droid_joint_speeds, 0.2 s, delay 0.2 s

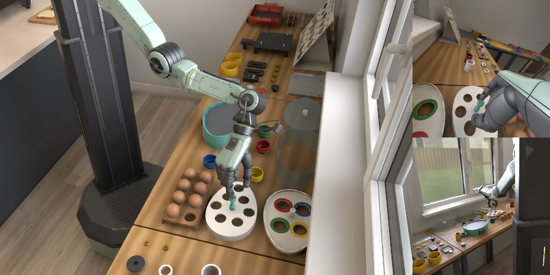R joints -19 43 47 -40 -85 106, 793 99 102, 25 3 -97, 16 -99 2, 25, tips 20 28 149, 19 91 152, 8 53 90, -13 49 80. Torso joints 726. Base. Camera 1419 -424 957, -65 42 -63, 55 83 -1

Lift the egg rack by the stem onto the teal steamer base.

[0.05, -0.03, -0.02, 0.00, 0.07, 0.00, 0.81, 0.000, 0.000, 0.000, 0.000, -0.007, -0.005, 0.000, 0.000, 0.000, 0.000, 0.000, 0.000, 0.002, 0.000, 0.000, 0.00]
